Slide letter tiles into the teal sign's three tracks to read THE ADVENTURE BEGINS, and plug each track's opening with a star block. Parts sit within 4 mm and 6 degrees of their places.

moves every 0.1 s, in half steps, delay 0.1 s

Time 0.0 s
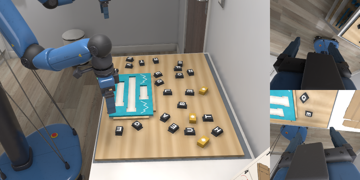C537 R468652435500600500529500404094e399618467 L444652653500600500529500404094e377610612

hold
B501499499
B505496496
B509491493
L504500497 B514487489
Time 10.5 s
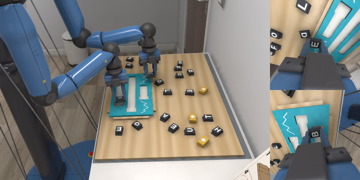C537 R472688485508599488400508495033e413637435 L509683525503600496403502475033e429635539

hold
hold
R500500500
R500502500500500500500
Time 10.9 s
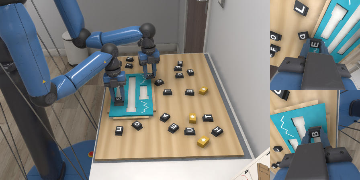C537 R471689485508599488400508500033e412637434 L509683524502600495403501476033e429635539

R501514498
R501524498
R496518500
R490506501501500503500
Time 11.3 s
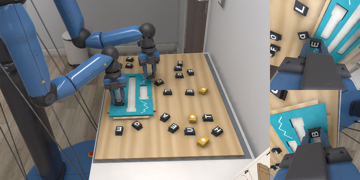C537 R471692485507599488400508500033e412637434 L509683524503600495403501476033e429635539

R492502507501500510500
R499502511503500515500
R502504508509500512500
R503506504516500504500
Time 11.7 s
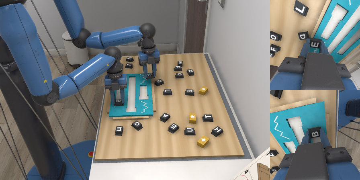C537 R471693486500599489400500501033e414637436 L509683524503600495403501476033e429635539

R503508499516500500500
R503510499512500500500 L499498502
R502506513 L498500512
R501504530 L497502526500502500500
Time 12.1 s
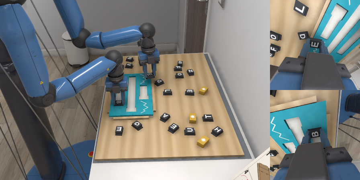C537 R471694486500600499400500501033e411637434 L509683524503600495403501476033e429635539

R502504542502500501500 L493504546498504499500
R500504541502500501516 L489504565498506499500
R501502528 L484504566499506497500
R499502513 L480506557499506497500
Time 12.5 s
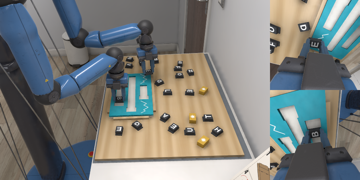C537 R471694494499600500400499501033e415637437 L507684535503600494402502479033e426636541

R500502504 L480504544499506497500
L480504532500506500500
R501494498 L481504517500506500500
R501490498 L482504504498506499500
